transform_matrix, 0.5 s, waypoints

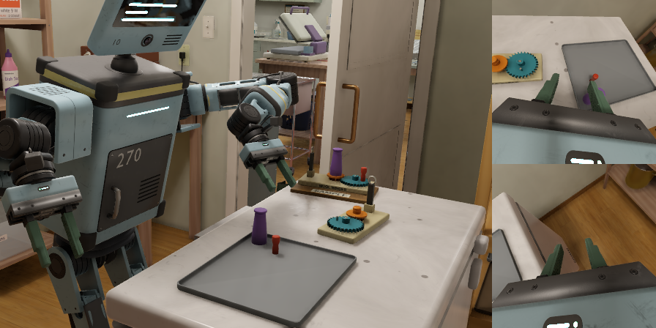R 405 -568 171, 61 -20 -77, -36 -93 -4, 43. L 491 57 141, 72 -31 -62, -40 -92 -1, 56. Base. Camera 1053 -1139 563, -47 84 -27, 87 49 4
right matrix: 0.711 -0.356 0.606 0.405 -0.296 -0.934 -0.201 -0.568 0.637 -0.037 -0.770 0.171; gripper: 0.043
left matrix: 0.568 -0.401 0.719 0.491 -0.256 -0.916 -0.309 0.057 0.782 -0.009 -0.623 0.141; gripper: 0.056
base: 0.000 0.000 0.000

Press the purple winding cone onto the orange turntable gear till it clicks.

right matrix: 0.711 -0.356 0.607 0.405 -0.296 -0.934 -0.201 -0.568 0.638 -0.037 -0.769 0.171
left matrix: 0.526 -0.570 0.631 0.446 -0.358 -0.822 -0.443 0.011 0.771 0.008 -0.636 0.114
